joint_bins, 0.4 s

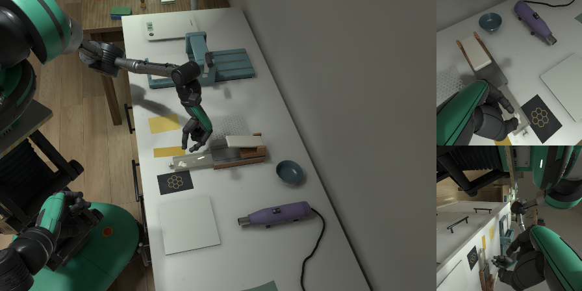R joints 42 47 -41 109 -62 77 58, 383 -41 1079, 30 71 -64, -88 46 10, 14, tips 15 26 125, 15 67 125, 6 43 74, -10 40 66, -21 39 60. L joints -2 34 13 115 47 -93 52, 402 309 945, -14 -59 -80, -75 -47 48, 1, tips 15 -35 124, 16 -59 125, 7 -43 74, -10 -41 66, -21 -39 60. Torso joints 350. Camera 776 -222 1815, -28 54 -80, 85 53 6

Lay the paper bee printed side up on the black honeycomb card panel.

128 128 128 128 128 128 128 36 128 128 128 128 128 128 128 128 128 128 128 128 128 128 128 148 131 105 105 125 115 131 4 128 128 128 128 128 128 128 128 128 128 128 128 128 128 128 128
